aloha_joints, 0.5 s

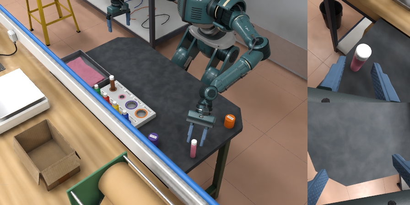R joints 115 60 -105 117 -77 84 -35, 411 -235 165, 8 9 -99, 100 0 8, 110. L joints 100 64 -120 75 -119 39 59, 615 552 75, 62 32 -71, 46 -89 0, 44. Torso joints 322. Base. Camera 1327 1141 1212, -45 -54 -71, -76 65 -1
[1.753, 1.124, -2.093, 1.301, -2.077, 0.688, 1.026, 0.40, 2.000, 1.052, -1.827, 2.042, -1.347, 1.464, -0.612, 1.00, 0.322, 0.000, 0.000, 0.000]

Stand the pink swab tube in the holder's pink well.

[1.673, 1.045, -2.085, 1.151, -2.011, 0.608, 0.977, 0.40, 2.000, 1.053, -1.827, 2.042, -1.347, 1.464, -0.612, 1.00, 0.322, 0.000, 0.000, 0.000]
